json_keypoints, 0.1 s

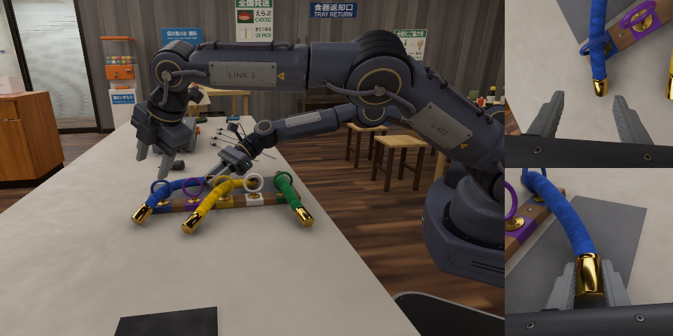R 720 273 18, 41 77 -49, 89 -45 4, 27. L 676 502 143, 50 -7 -86, -87 -3 -50, 54. Camera 184 909 341, 49 -80 -33, -86 -52 -2
{"right": {"points": [670.3, 180.5, 76.8, 698.7, 283.3, 17.1, 740.5, 262.1, 19.0]}, "left": {"points": [616.3, 511.0, 246.2, 644.3, 501.0, 124.2, 708.3, 503.0, 161.1]}}

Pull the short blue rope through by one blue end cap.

{"right": {"points": [670.4, 180.2, 76.7, 680.9, 292.0, 16.0, 758.4, 252.8, 19.4]}, "left": {"points": [616.4, 511.0, 246.2, 644.4, 501.0, 124.2, 708.4, 503.0, 161.1]}}
